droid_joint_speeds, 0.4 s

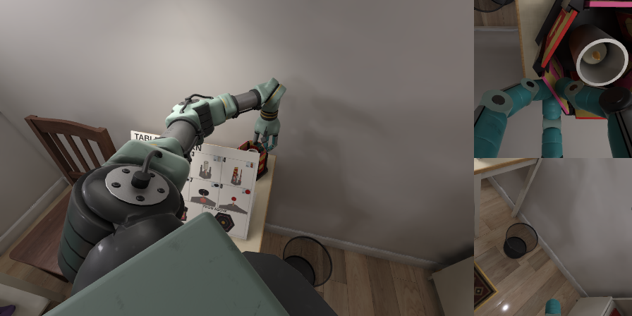R joints 17 61 17 128 -97 96 -142, 380 -261 417, 34 78 -52, 92 -39 2, 142, tips 0 -82 147, 71 41 147, -71 41 147. L joints 55 51 -54 63 -145 106 130, 535 481 114, -1 -2 -100, -93 37 0, 2, tips 0 11 147, 6 -5 147, -6 -5 146. Torso joints 479. Base. Head 52 47. Camera 74 63 714, 41 54 -73, 79 -61 0

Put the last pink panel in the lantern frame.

[-0.01, 0.00, 0.01, 0.01, 0.00, 0.00, 0.00, 0.00, 0.000, 0.000, 0.000, 0.000, 0.000, 0.000, 0.000, 0.000, 0.000, 0.10, 0.30, -0.03, 0.42, 0.05, 0.28, 0.02, 0.77, 0.000, 0.045, 0.000, 0.045, -0.024, 0.000, -0.042, -0.023, 0.000, 0.000, 0.000, 0.000, 0.000, 0.00, 0.00]
